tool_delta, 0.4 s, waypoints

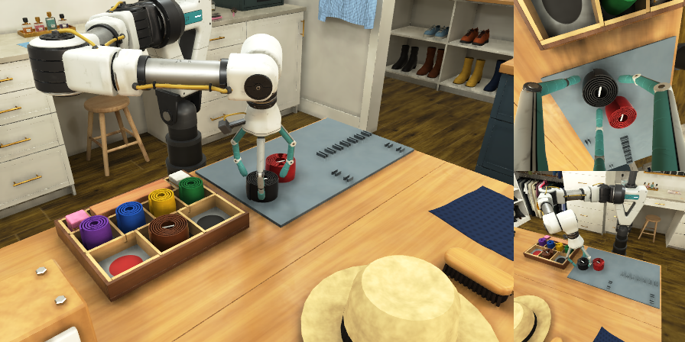R 10 495 833, 1 98 18, 7 -18 98, 86, tips 0 -49 200, 43 25 199, -43 25 200. Base. Camera 543, 0 49 87, 100 1 0

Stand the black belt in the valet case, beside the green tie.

R500500500500500500490t500505500i496498500m504497500 B500500500
